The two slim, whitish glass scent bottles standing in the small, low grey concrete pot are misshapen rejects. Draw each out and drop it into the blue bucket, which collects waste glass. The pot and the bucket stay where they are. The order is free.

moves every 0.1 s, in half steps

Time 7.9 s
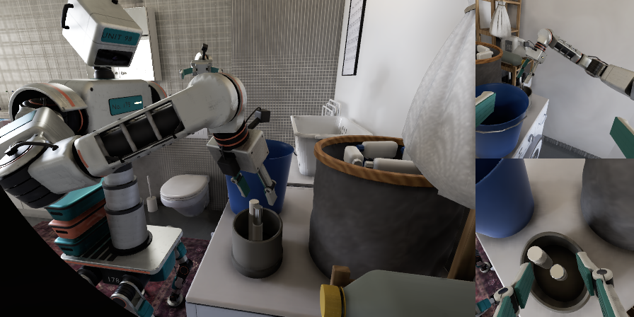C519 R514563377530586542582500442060e416536348 L466495512506526404400501494144e464555610

R502568499
R500562500e492538502
R499548498
R500534500
R500518500
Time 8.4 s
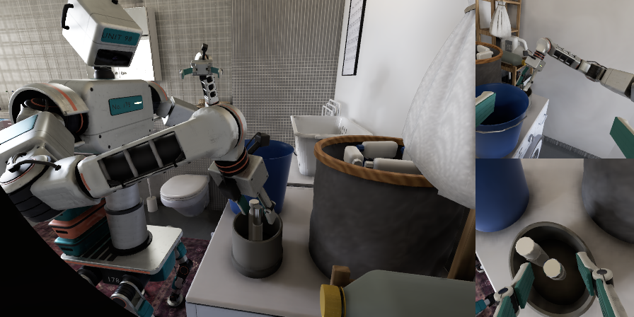C519 R514575376530586542582500442060e414543348 L466495512506526404400501494144e464555610

hold
hold
R500500500500500500460
R500500500500500500460
R500500500500500500460
R500500500500500500460
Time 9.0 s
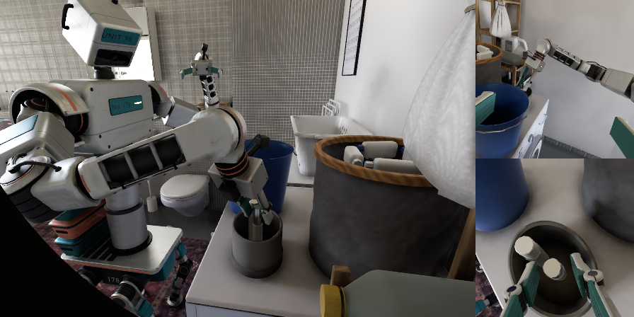C519 R514575376530586542582500442045e414544348 L466495512506526404400501494144e464555610

R500500500500500500468
hold
hold
hold
hold
hold
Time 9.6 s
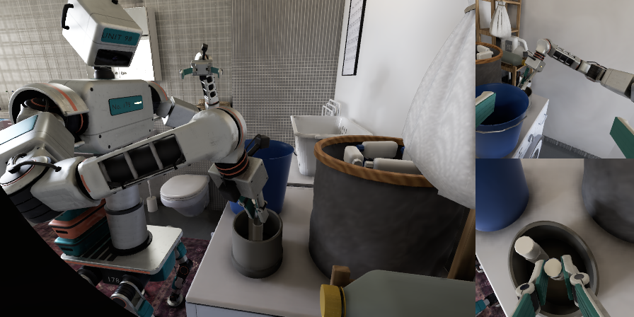C519 R514575376530586542582500442020e414544348 L466495512506526404400501494144e464555610

R500478500
R500456500
R500432500
R500422500
R500404500
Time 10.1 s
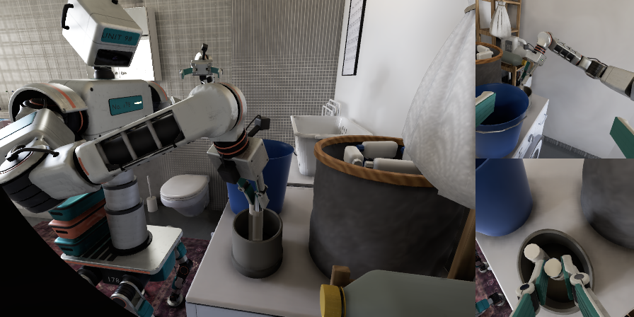C519 R514563376530586542582500442020e415538348 L466495512506526404400501494144e464555610

R501388502
R500376504500502500500
R502372508500504500500
R504374514500506500500
R506376526500508500500e529430525
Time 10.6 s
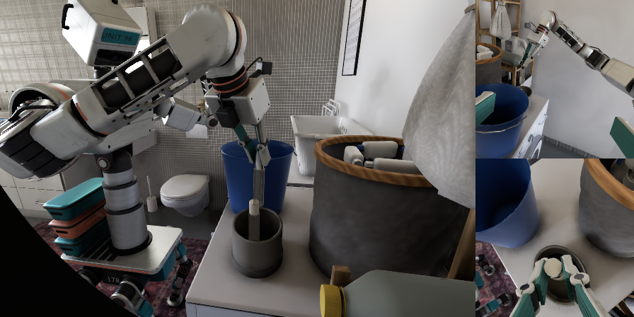C519 R514539378531585542580500441020e420523350 L466495512506526404400501494144e464555610

R509382543498512501500e533434532
R515388561498514501500e538438540
R519404579498516501500
R524422595500516500500
R525444609500518500500
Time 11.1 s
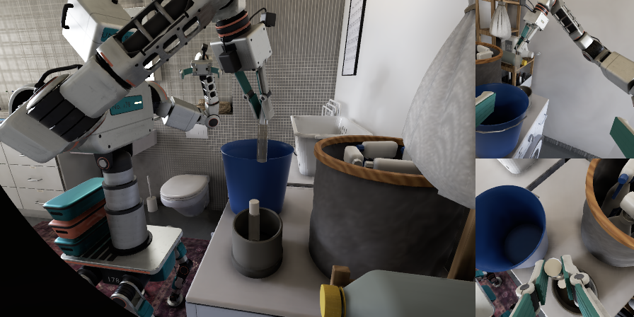C519 R518516392534586538574500432020e428509359 L466495512506526404400501494144e464555610

R529462615500518500500
R530480622500518500500
R529492624500518500500
R529506624500518500500e549508564
R528518623500518500500e547518568
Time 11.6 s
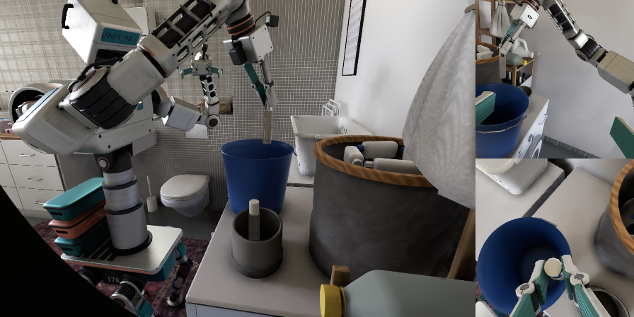C519 R525511421539587531562500422020e438506371 L466495512506526404400501494144e464555610

R526540615500518500500
R525558606499516498500
R521582587499516498500e527546533
R516600570500514500500e515558517
R510614548500512500500
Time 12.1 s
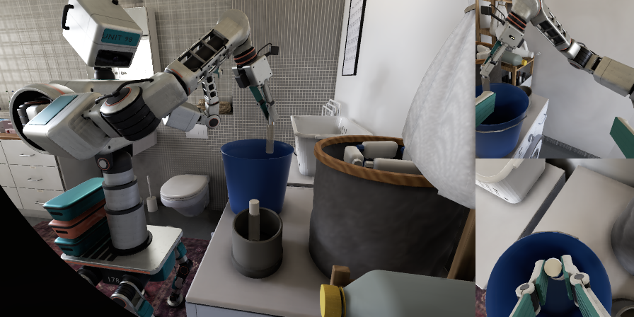C519 R530528442543587525552499414020e446515382 L466495512506526404400501494144e464555610

R507622531501508502500e500566493
R503626517501506502500
R501626506500506500500
R499620503
R498608501
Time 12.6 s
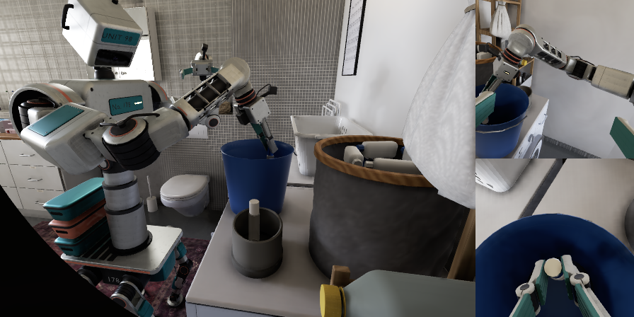C519 R530555445544587523548499412020e445531379 L466495512506526404400501494144e464555610

R500586500
R500562500
R499534498
R499514498
hold
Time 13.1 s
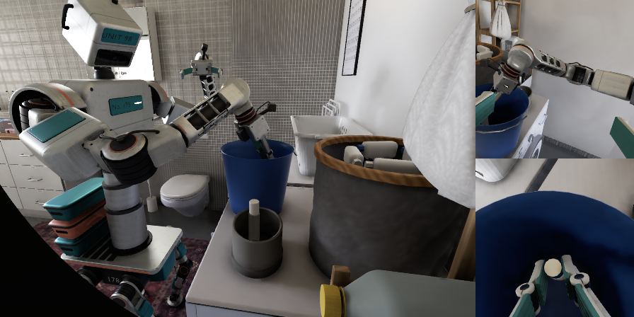C519 R530566445544587523548499412020e443539378 L466495512506526404400501494144e464555610

hold
R500500500501500502540
hold
hold
hold
hold
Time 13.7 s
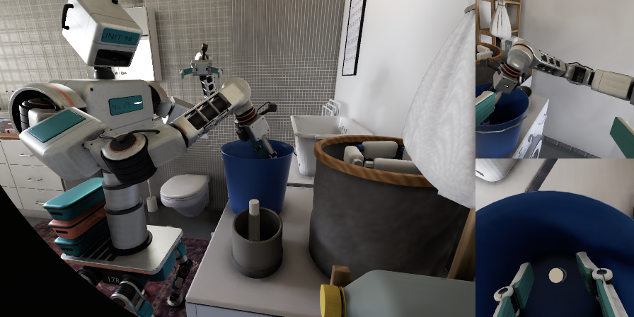C519 R530566445543587524548500412060e443539378 L466495512506526404400501494144e464555610

hold
hold
hold
R500476500
R500450500
R498416497
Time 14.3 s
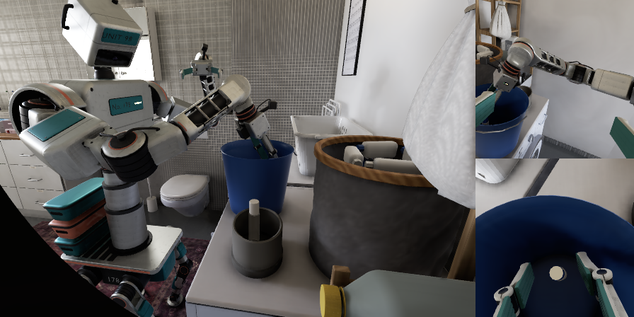C519 R530562445543587524548500412060e443537378 L466495512506526404400501494144e464555610

R494398490500502500500e508438502
R484390472500506500500e498436489
R473396453500510500500
R457420428500514500500
R446448409500518500500
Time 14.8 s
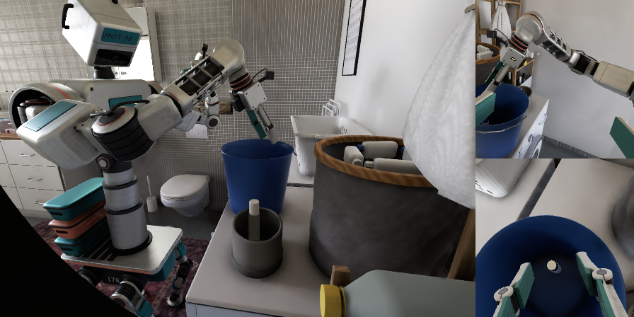C519 R526540437545587521543500410060e442524374 L466495512506526404400501494144e464555610

R440476394500520500500
R437490389500520500500
R436498387500522500500e431510422
R436502387501522502500
R437506389499522503500
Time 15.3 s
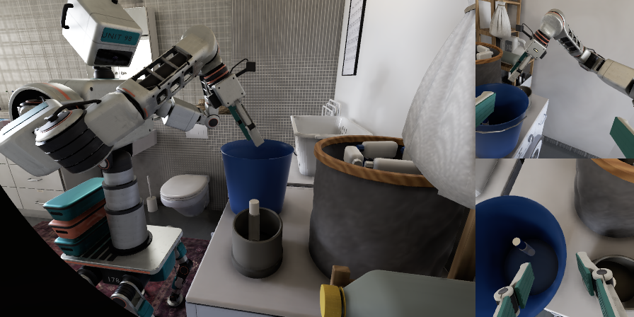C519 R512537413549586514528500404060e427524356 L466495512506526404400501494144e464555610

R438514388499520503500
R444532394499516503500
R455554404498514501500
R473578427498510501500
R492590451
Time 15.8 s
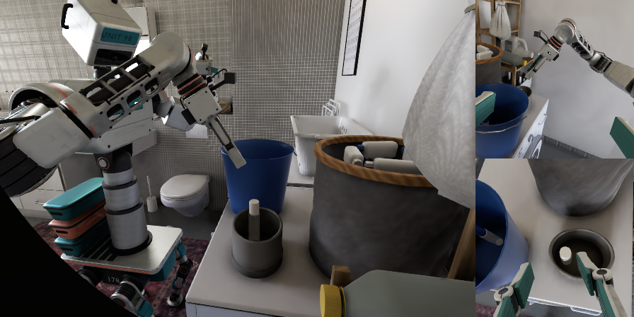C519 R501545391550587508516500401060e409530343 L466495512506526404400501494144e464555610

R505582476501504502500
R508566490e491542501
R506538499e499526503
hold
hold
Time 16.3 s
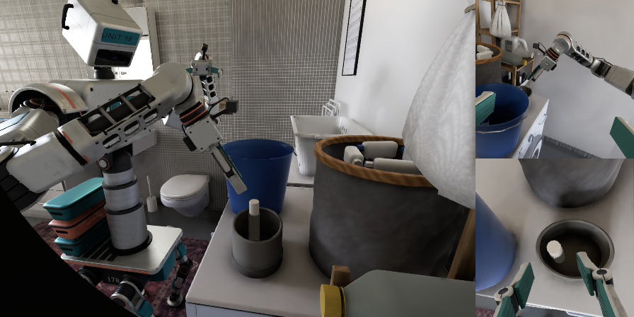C519 R502558388549587507514500401060e406537342 L466495512506526404400501494144e464555610

hold
R510518501
R520538502
R532558502
R536566502
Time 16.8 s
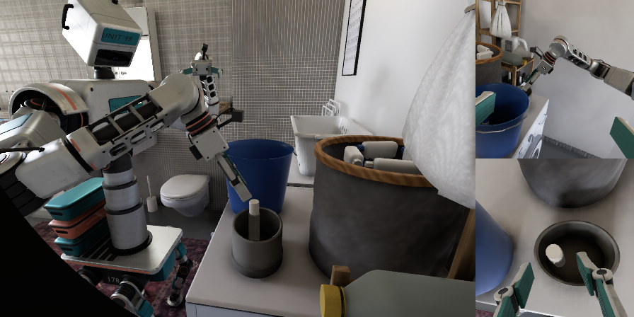C519 R505563388549587507514500401060e407540343 L466495512506526404400501494144e464555610

R537566504
R533560504
R527546503499500498500
R518534503
R510518501
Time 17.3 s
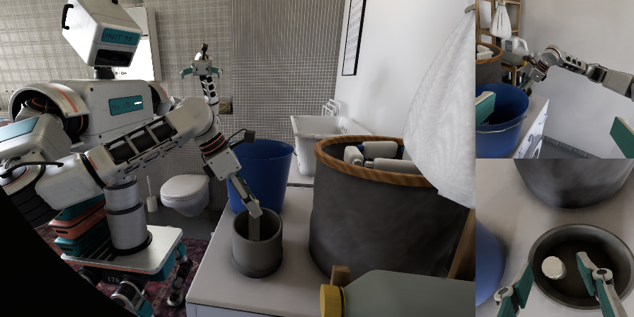C519 R512576389549587507514500401060e410546346 L466495512506526404400501494144e464555610

hold
hold
R500500500500500500460
R500500500500500500460
R500500500500500500460
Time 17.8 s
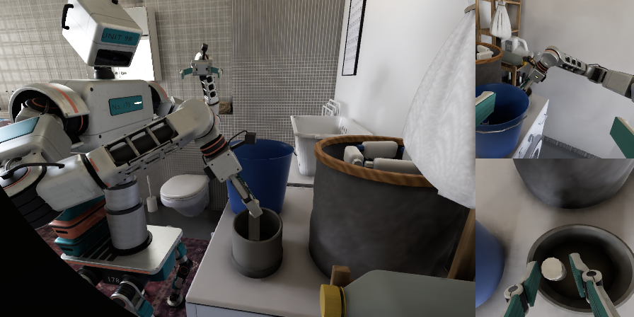C519 R512577389549587507514500401029e410546346 L466495512506526404400501494144e464555610

R500500500500500500460
R500500500500500500490
R500500500500500500490
R500500500500500500490
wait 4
R500478500
R500452500
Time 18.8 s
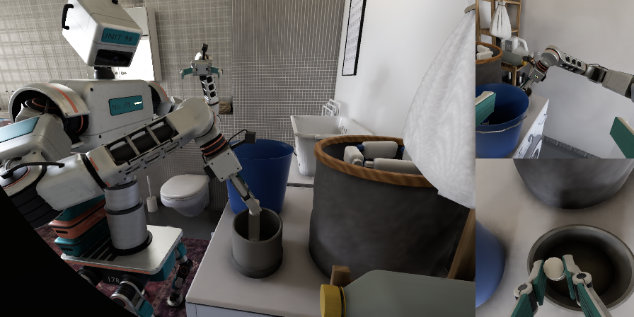C519 R512575389549587507514500401024e410546346 L466495512506526404400501494144e464555610

R500424500
R500410500
R500392500
R501378502
R500368504500496500500
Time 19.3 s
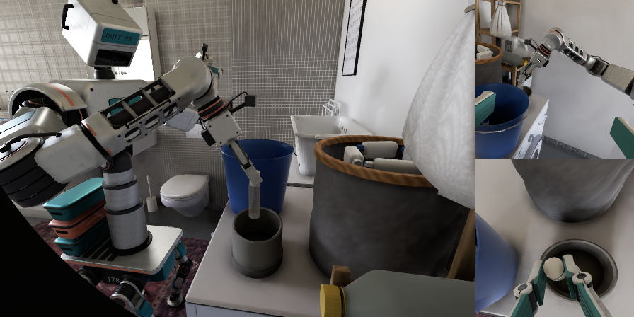C519 R512555389549587507514500401024e414535346 L466495512506526404400501494144e464555610

R500366512500494500500
R501366521500492500500
R503368533500490500500e539422530
R504376554500486500500
R506388573500484500500
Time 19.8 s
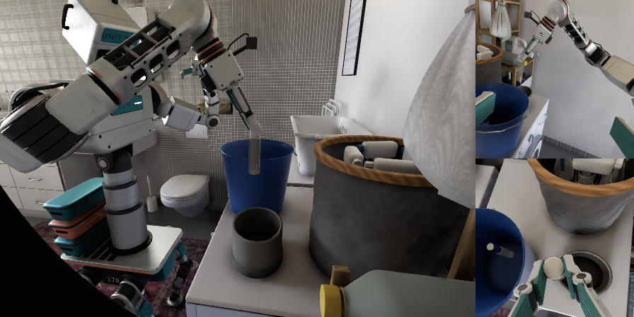C519 R513523396548587511522500403024e422517351 L466495512506526404400501494144e464555610

R508412595499484498500
R510436612499484498500
R512464627500482500500
R511486633500482500500e555490565
R510516631500482500500
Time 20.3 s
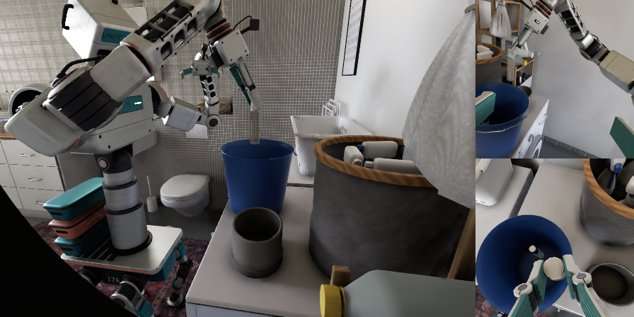C519 R515513422546587517535500406024e433506365 L466495512506526404400501494144e464555610

R509540625502482499500
R508568609502482499500
R508590593502484499500
R506612569500486500500
R502624547500488500500
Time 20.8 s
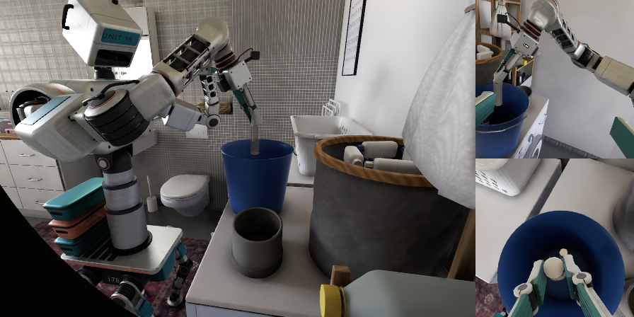C519 R517528443544587522545499411024e442516374 L466495512506526404400501494144e464555610

R500632528500490500500e500598496
R501632513503492501500e493600492
R500628504e484596489
R500616500e482580490
R497592499500500500500e484562493
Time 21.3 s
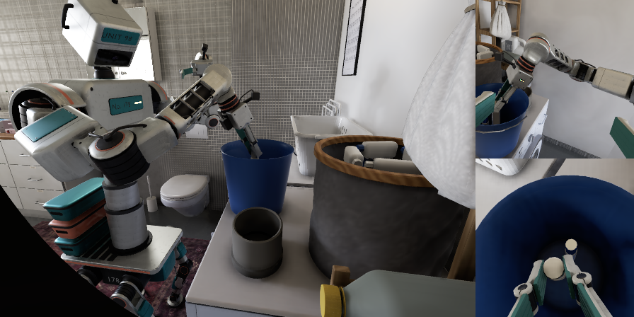C519 R517559446543587525550500413024e440537372 L466495512506526404400501494144e464554610

R498568501
R500538500
R500518500
hold
hold
hold
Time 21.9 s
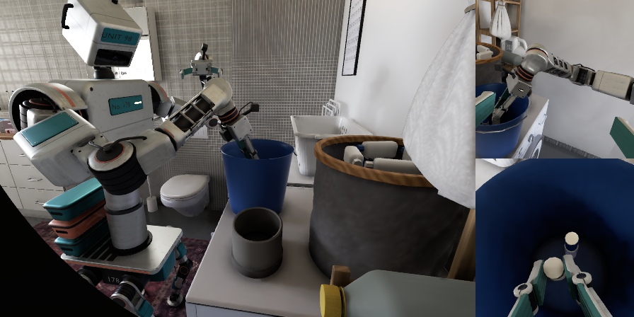C519 R517566446543587525550500413024e438543372 L466495512506526404400501494144e464555610

R500500500500500500536
hold
hold
hold
hold
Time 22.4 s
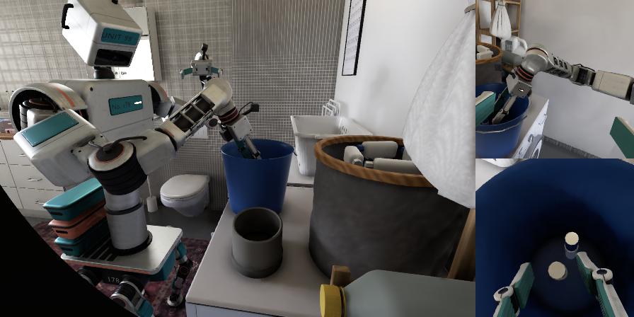C519 R517566446543587525550500413060e438543372 L466495512506526404400501494144e464555610

hold
R500496500
R499478498
R496454498
R492424495
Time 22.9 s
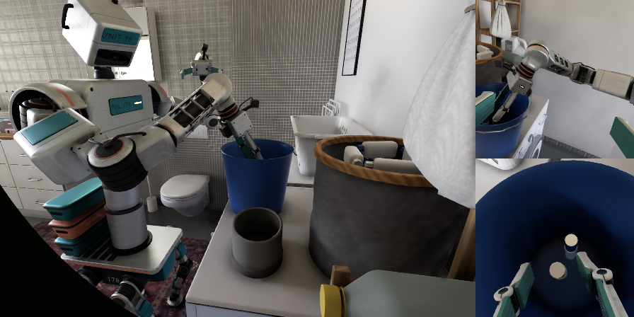C519 R517561446543587525550500413060e439541372 L466495512506526404400501494144e464555610

R487404494
R480390489
R472388484
R467392480e497432490
R465402481e494440490
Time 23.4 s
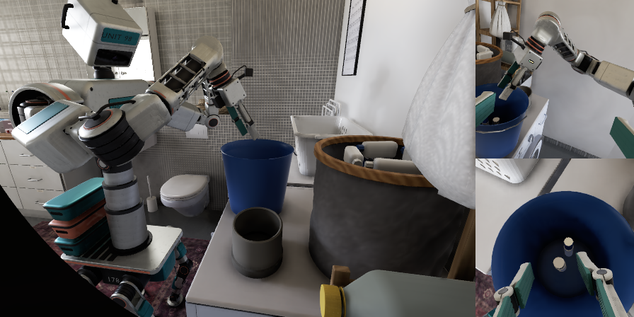C519 R511537443543587525550500413060e439525370 L466495512506526404400501494144e464555610

R469420483e493450492
R476440486
R485464490
hold
hold
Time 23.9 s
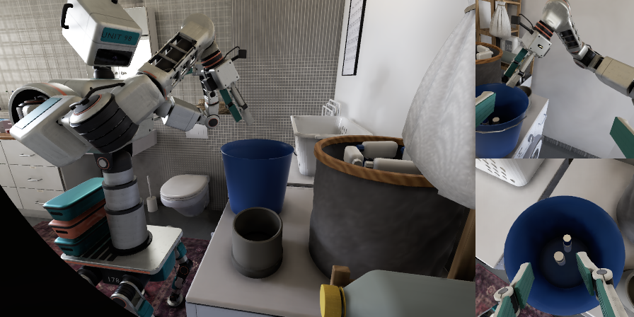C519 R507527441543587525550500413060e438518368 L466495512506526404400501494144e464555610

hold
hold
hold
hold
hold
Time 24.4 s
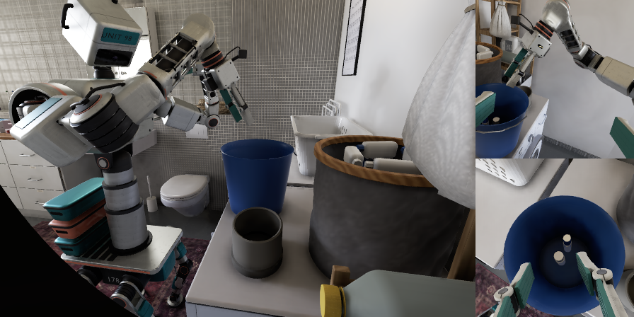C519 R507527441543587525550500413060e438518368 L466495512506526404400501494144e464555610

hold
hold
hold
hold
hold
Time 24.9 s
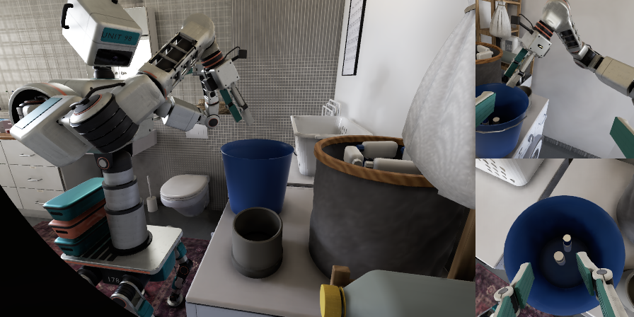C519 R507527441543587525550500413060e438518368 L466495512506526404400501494144e464555610

done
